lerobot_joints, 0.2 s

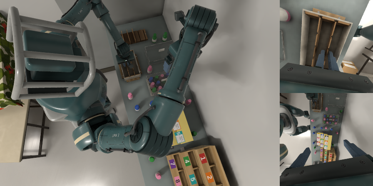R joints 152 20 -125 75 145 -101 126, 426 -136 1399, -1 0 -100, 99 10 -1, 110. L joints 78 45 -123 115 -119 58 -19, 328 191 843, 0 0 -100, -98 20 0, 13. Torso joints 503. Base. Camera 171 -325 1973, 12 25 -96, 89 -46 0
{"right_j1.pos": 151.7, "right_j2.pos": 20.1, "right_j3.pos": -125.5, "right_j4.pos": 74.6, "right_j5.pos": 145.5, "right_j6.pos": -101.2, "right_j7.pos": 125.5, "right_grip.pos": 100, "left_j1.pos": 78.1, "left_j2.pos": 44.7, "left_j3.pos": -123.2, "left_j4.pos": 115.3, "left_j5.pos": -119.5, "left_j6.pos": 57.9, "left_j7.pos": -19.5, "left_grip.pos": 12, "t1.pos": 502.7, "forward.pos": 0.0, "left.pos": 0.0, "turn_left.pos": 0.0}

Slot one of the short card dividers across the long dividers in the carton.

{"right_j1.pos": 151.7, "right_j2.pos": 20.0, "right_j3.pos": -125.5, "right_j4.pos": 74.6, "right_j5.pos": 145.5, "right_j6.pos": -101.2, "right_j7.pos": 125.5, "right_grip.pos": 100, "left_j1.pos": 82.3, "left_j2.pos": 48.3, "left_j3.pos": -122.2, "left_j4.pos": 118.8, "left_j5.pos": -115.7, "left_j6.pos": 60.5, "left_j7.pos": -22.4, "left_grip.pos": 12, "t1.pos": 502.7, "forward.pos": -0.1, "left.pos": 0.0, "turn_left.pos": 0.0}
